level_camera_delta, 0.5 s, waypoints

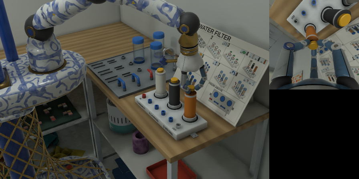R 168 613 1006, 9 99 11, 62 -14 77, 23, tips 0 -21 147, 16 9 146, -17 9 147. Base. Camera 782, -3 52 85, 100 6 0

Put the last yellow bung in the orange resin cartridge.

R499506500499500500485t499510496i491494495m511492494
